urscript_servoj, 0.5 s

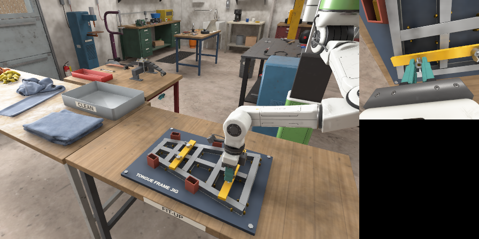R joints -22 74 111 106 112 75 -2, 772 -213 84, 0 0 -100, -100 -4 0, 18. Torso joints 539. Base. Camera 1355 -92 658, -75 -43 -50, -49 87 -1
servoj([-0.3873, 1.2904, 1.9349, 1.8503, 1.9531, 1.3169, -0.0353])
rq_move(206)
set_torso([0.539])
set_base([0.000, 0.000, 0.0000])

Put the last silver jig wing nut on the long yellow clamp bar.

servoj([-0.3819, 1.2733, 1.9502, 1.8286, 1.9703, 1.3012, -0.0304])
rq_move(255)
set_base([0.000, 0.000, 0.0003])
